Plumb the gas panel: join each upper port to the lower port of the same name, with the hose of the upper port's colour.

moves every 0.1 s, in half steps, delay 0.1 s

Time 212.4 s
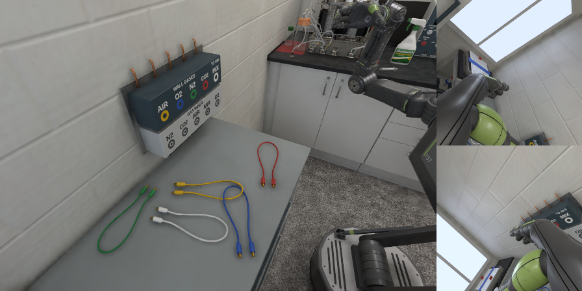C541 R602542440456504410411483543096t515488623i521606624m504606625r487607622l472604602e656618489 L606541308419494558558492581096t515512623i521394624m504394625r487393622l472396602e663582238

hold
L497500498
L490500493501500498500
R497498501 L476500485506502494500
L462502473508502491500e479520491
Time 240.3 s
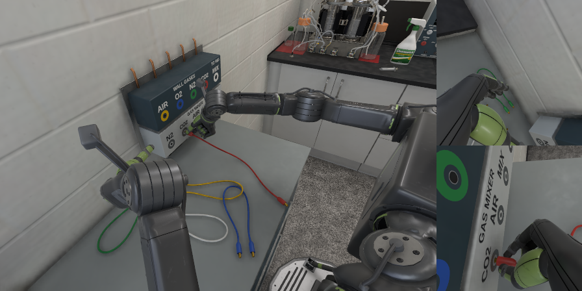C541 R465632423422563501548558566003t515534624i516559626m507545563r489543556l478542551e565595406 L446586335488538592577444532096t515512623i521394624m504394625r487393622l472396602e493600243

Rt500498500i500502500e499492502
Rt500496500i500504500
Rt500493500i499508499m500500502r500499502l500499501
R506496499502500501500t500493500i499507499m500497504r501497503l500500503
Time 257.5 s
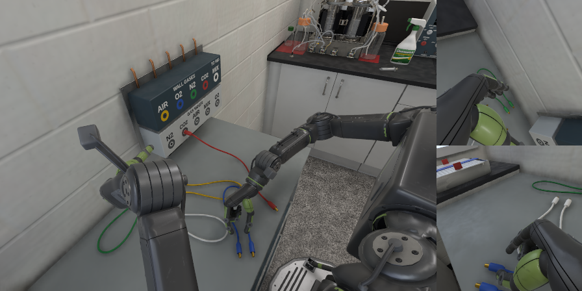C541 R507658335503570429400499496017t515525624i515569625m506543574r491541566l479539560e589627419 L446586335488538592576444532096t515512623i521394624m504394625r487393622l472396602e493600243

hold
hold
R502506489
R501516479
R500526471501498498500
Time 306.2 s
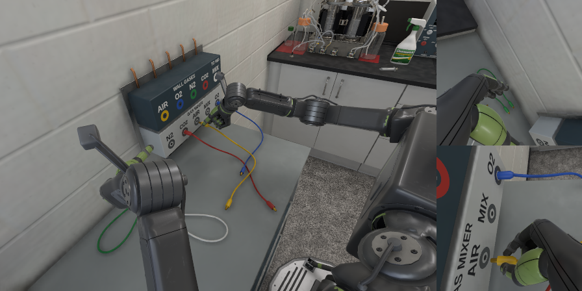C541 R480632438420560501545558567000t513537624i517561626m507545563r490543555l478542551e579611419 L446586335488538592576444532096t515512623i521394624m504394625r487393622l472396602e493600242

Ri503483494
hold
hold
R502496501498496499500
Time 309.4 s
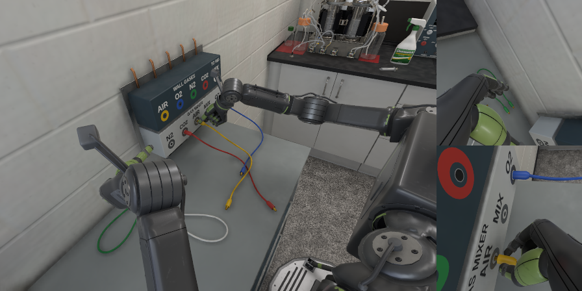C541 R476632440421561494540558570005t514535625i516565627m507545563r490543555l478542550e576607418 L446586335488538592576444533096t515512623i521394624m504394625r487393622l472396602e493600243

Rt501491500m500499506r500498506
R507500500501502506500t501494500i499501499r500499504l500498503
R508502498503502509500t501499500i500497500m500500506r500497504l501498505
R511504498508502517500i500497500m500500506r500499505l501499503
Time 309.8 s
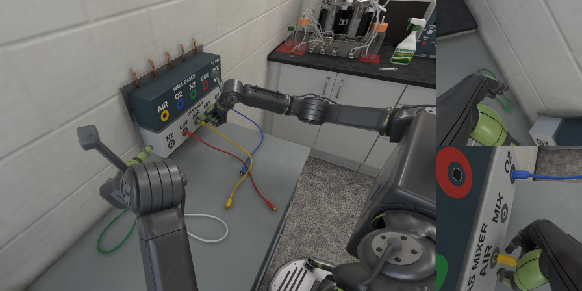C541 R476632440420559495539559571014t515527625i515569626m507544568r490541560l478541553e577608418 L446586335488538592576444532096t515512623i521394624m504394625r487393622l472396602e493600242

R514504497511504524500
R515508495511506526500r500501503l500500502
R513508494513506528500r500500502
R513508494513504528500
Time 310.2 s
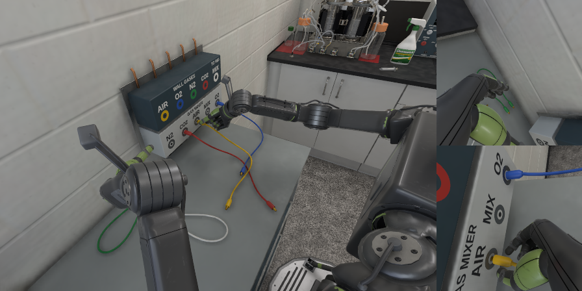C541 R478633439410543503531559575012t515528625i516567626m507544574r490540565l478540557e586619421 L446586335488538592576444532096t515512623i521394624m504394625r487393622l472396602e493600242

R512508496511504526500l501500502e529552492
R509504497509504520500e517546485
R507502497506502513500e509532487
R506500499m499500501l500499501
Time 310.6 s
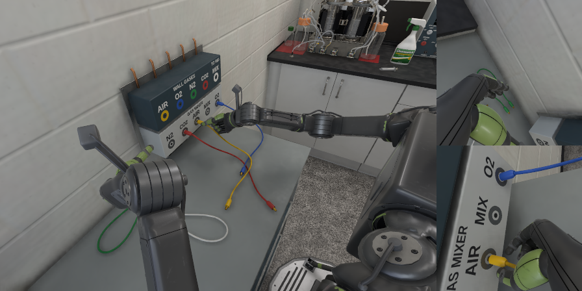C541 R479634438405529508524557578012t515528625i515567626m507544574r490540566l479540559e591628420 L446586335488538592576444532096t515512623i521394624m504394625r487393622l472396602e493600243

hold
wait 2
R502498501t500506500i500494500
R499496502
R499496502t500506500i500494500
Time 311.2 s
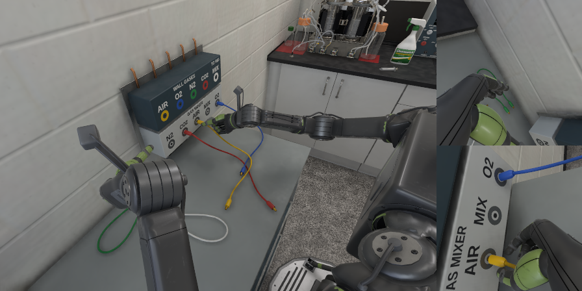C541 R479634439404528508523557578011t515529625i516565626m506544574r490540566l479539560e591629419 L446586335488538592576444532096t515512623i521394624m504394625r487393622l472396602e493600243

Rt500500499i500494500
Ri501494500
Rt501502499i501496499
Rt502515496i502487495m500500498r500501499l500501499
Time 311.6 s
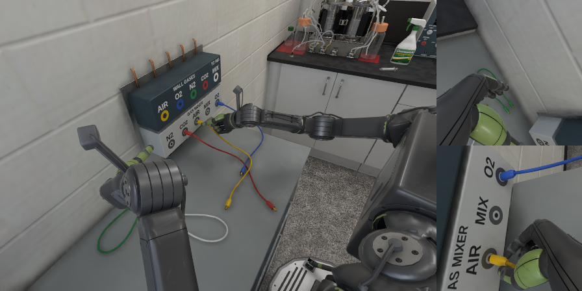C541 R479634439404528508523557579005t514531624i516558626m506544574r490540566l479539560e591628419 L446586335488538592576444532096t515512623i521394624m504394625r487393622l472396602e493600243

Rt503526491i504478489m501500497r500500497l501500497
Rt504533486i505471485l501500497
Rt505533486i506471485m500500497r500500497l501500497
Rt505533485i506471484m500500497r500500497l501500497
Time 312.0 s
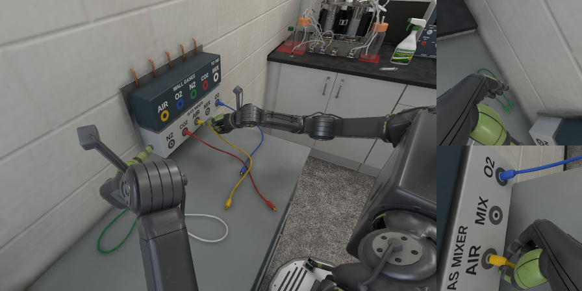C541 R479634439404528508523557578002t514533624i516556625m507544572r490540563l479539557e591628419 L446586335488538592576444532096t515512623i521394624m504394625r487393622l472396602e493600243

Rt505535484i506469482m500500497r500500497
Rt505536483i507468482m500500497r500500497l500500498
Rt506538481i508466479m500500497r500500497l500500498
Rt506541478i508463476m500500497
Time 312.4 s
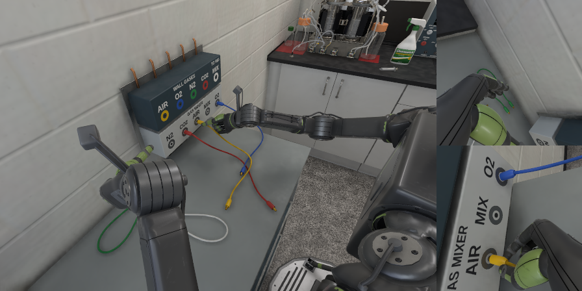C541 R479634439404528508523557578001t514534624i516556625m506544568r491540560l479539554e591628419 L446586335488538592576444533096t515512623i521394624m504394625r487393622l472396602e493600243

Rm500500497r499501498l500501498
Rm500500497
hold
R502496501i508462476m500501498r500501499l500501499
R499494502
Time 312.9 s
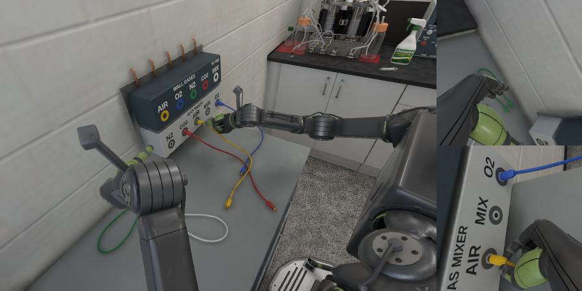C541 R479634439404528508523557578001t514534624i516556625m507544563r490541557l479540552e590628419 L446586335488538592576444532096t515512623i521394624m504394625r487393622l472396602e493600243

R496492502
R492492505r500502499l500501500
R487490506
R483490508
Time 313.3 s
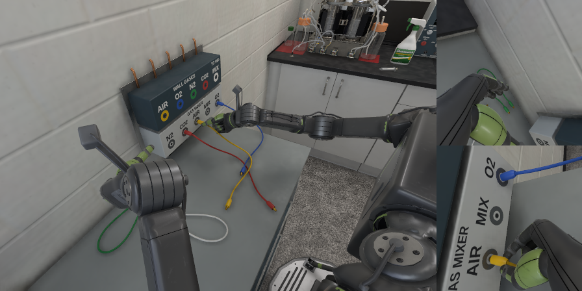C541 R479634439405529508524557578001t511534624i516556625m507545563r490542556l478542551e590628419 L446586335488538592577444532096t515512623i521394624m504394625r487393622l472396602e493600243

R479490510
R475490510501500503500
R474488511
R474490511
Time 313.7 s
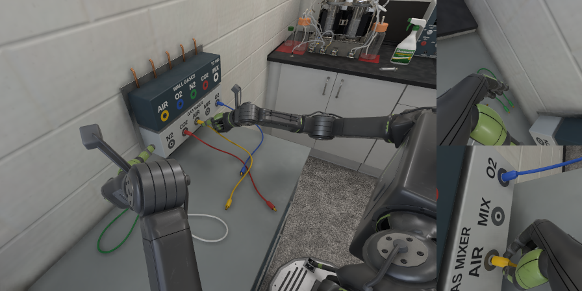C541 R478634440405529508525558578001t507535623i516556625m507545563r490543556l478542551e588627418 L447585334488537592577445532096t515512623i521394624m504394625r487393622l472396602e493600243

hold
hold
hold
R479490503
R483490501
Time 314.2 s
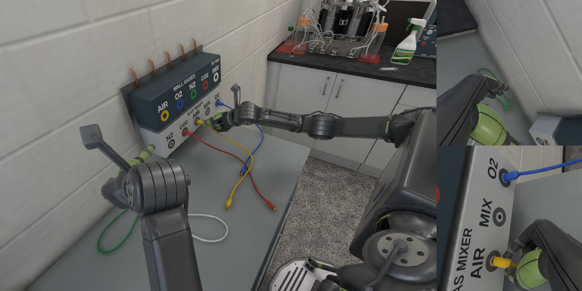C541 R478633440405530508525558578000t504536622i516556625m507545563r490543556l478542551e588627418 L447586334488537592577445532096t515512623i521394624m504394625r487393622l472396602e493600243

R485488497
R487486494
R484486495
R481484497
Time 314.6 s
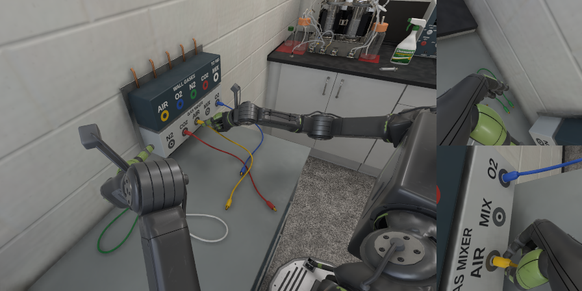C541 R478633440405530509525558578000t504536622i516556625m507545563r490543556l478542551e588627418 L446586335488538592577444533096t515512623i521394624m504394625r487393622l472396602e493600243

R476484501
R472486503
R469488504
R469488504
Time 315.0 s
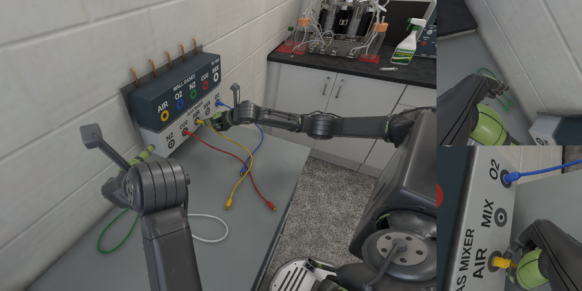C541 R477633441405530509525558578000t502536622i517555625m507545563r490543556l478542551e587626418 L447586335488537592577445532096t515512623i521394624m504394625r487393622l472396602e493600243

hold
hold
hold
R479492499
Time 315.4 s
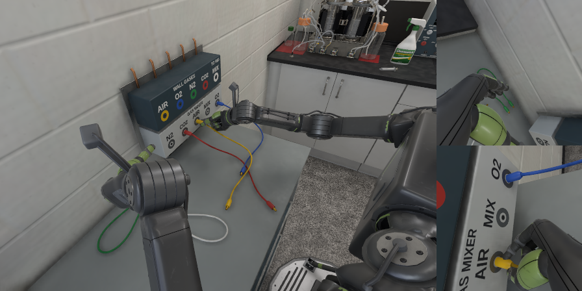C541 R476632441405530509526558578000t500536622i517554624m507545563r490543556l478542551e586626418 L447586335488537592577445532096t515512623i521394624m504394625r487393622l472396602e493600243

R485492497
R495494497
R502496497
R505496496
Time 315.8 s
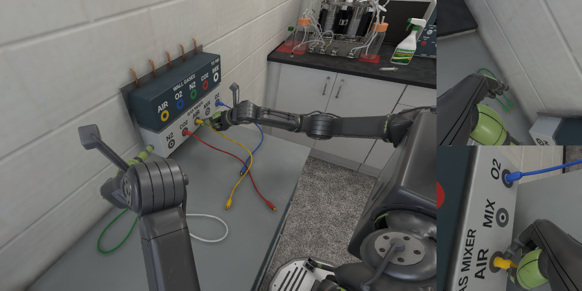C541 R477633441405529509525558578000t501536622i517554624m507545563r490543556l478542551e587626418 L446586335488538592576444533096t515512623i521394624m504394625r487393622l472396602e493600243

R508496495
hold
hold
hold
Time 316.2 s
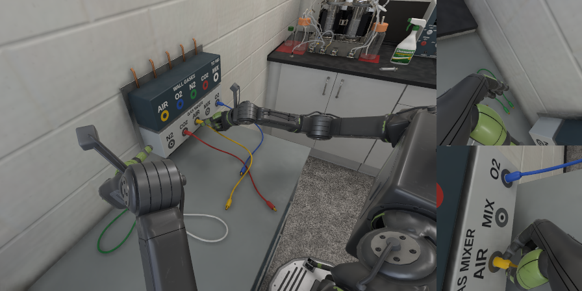C541 R477633441405529509524558578000t502535622i517554624m507545563r490543556l478542551e588627418 L445586335488538592576444533096t515512623i521394624m504394625r487393622l472396602e493600242

R506496499500500500500
hold
hold
hold
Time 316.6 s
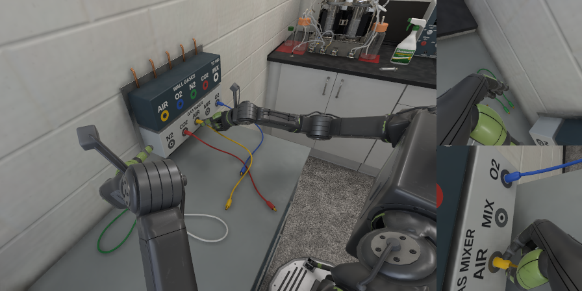C541 R477633441405529509525558578000t502535622i517554624m507545563r490543556l478542551e588627418 L446586335488538592576444533096t515512623i521394624m504394625r487393622l472396602e493600242

Rt517540481i507465478
Rt516533486i505472484m500500502r500500501l501499501
Rt514513497i501492496m500499505r500499504l501498503
Rt513494501i498511501m500500507r500498508l501497505
Rt513490501i498515501m500499508r500499505l500498507
Rt512490501i497516501l500499506
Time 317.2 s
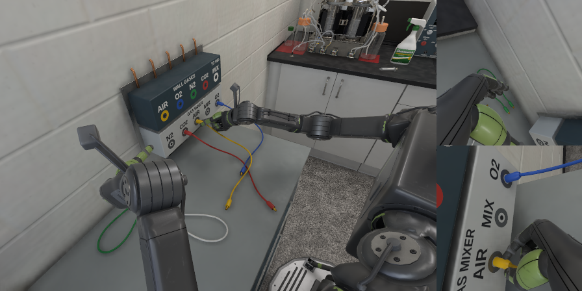C541 R477632440405529509525557578006t509531624i516559625m507545569r490541562l479539555e588627418 L446586335488538592576444532096t515512623i521394624m504394625r487393622l472396602e493600242

Ri499508500m500499504r500500502l500500505
Rt500499500i500502500
Rt498501500i500499500r500500502
Rr500500502
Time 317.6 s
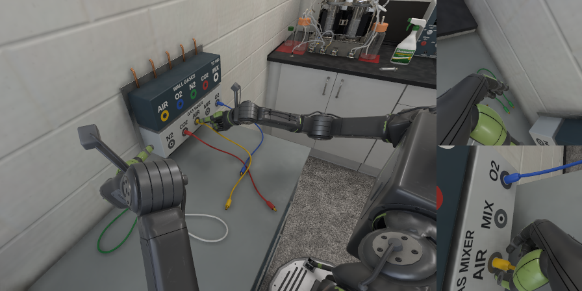C541 R477633441405529509525558578018t516524624i515570625m507543574r490541564l479539561e589627418 L446586335488538592576444532096t515512623i521394624m504394625r487393622l472396602e493600243

Ri500499500r500499501
R510494499
R519488500501498503500l500501499
R532480499e519516503
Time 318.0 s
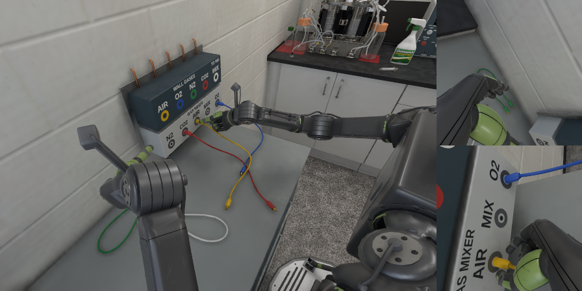C541 R478632440405529509524557578017t515524624i515569625m507543574r490540566l479539561e590628419 L446586335488538592576444532096t515512623i521394624m504394625r487393622l472396602e493600243

R547474497l500500499e520530494
R558472492e524536489
R564474489e530530498
R553478489e527516506
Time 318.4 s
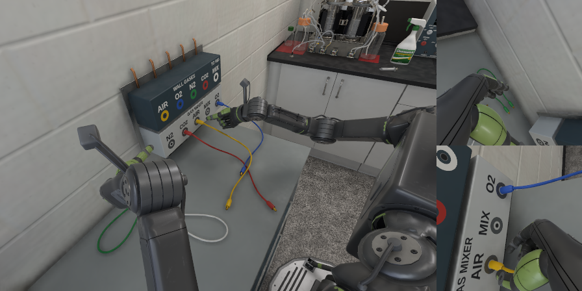C541 R488627439404528508523558578017t515524624i515569625m507543574r490540566l479539560e596634419 L446586335488538592576444532096t515512623i521394624m504394625r487393622l472396602e493600243

R537488491e517506506
R519492496
hold
R503498499
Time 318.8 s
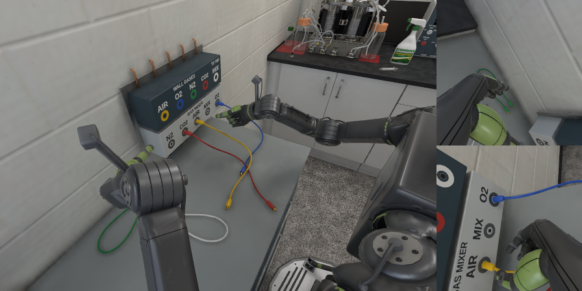C541 R495625438404528508523558578017t515524624i515569625m507543574r490540566l479539560e599635420 L446586335488538592576444532096t515512623i521394624m504394625r487393622l472396602e493600243

hold
hold
hold
B500502504
B499508516
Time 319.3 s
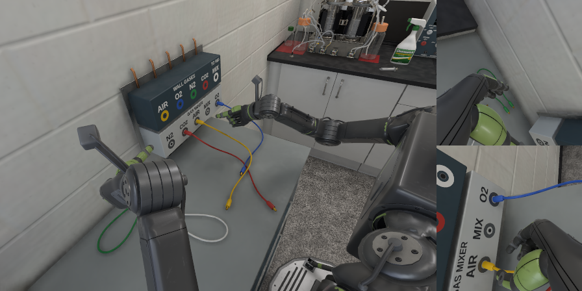C541 R495625438404528508523558578017t515524624i515569625m507543574r490540566l479539560e599635420 L446586335488538592576444533096t515512623i521394624m504394625r487393622l472396602e493600243

B498517534
B497525549
B496529556
B496527552
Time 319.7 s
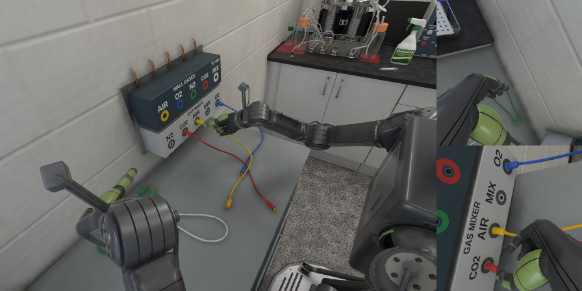C541 R478625419404528497514558580017t515524624i515569625m507543574r490540566l479539560e586635413 L441586311478538590572445541096t515512623i521394624m504394625r487393622l472396602e497600228

B497520538
B498509518
hold
hold
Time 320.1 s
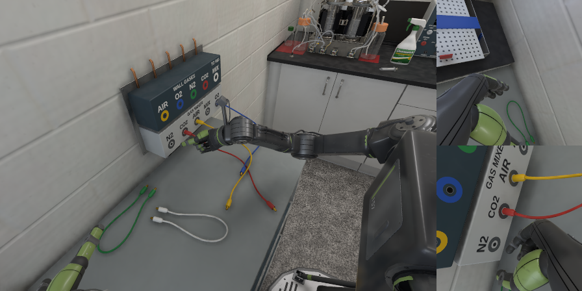C541 R465624398405528488507557582017t515524624i515569625m507543574r490540566l479539560e571636403 L438586287470537588568444547096t515512623i521394624m504394625r487393622l472396602e503600208

hold
hold
hold
hold
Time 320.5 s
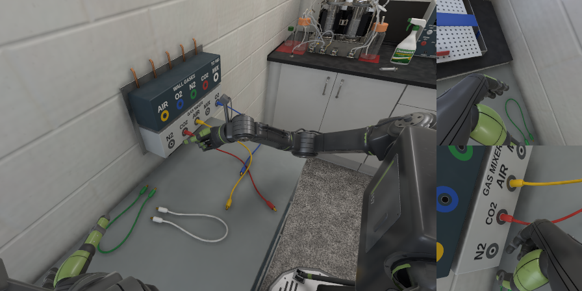C541 R465625400405528488507558581017t515524624i515569625m507543574r490540566l479539560e571635403 L438586289470538588568444547096t515512623i521394624m504394625r487393622l472396602e504600209

hold
hold
hold
R504498493501500498500
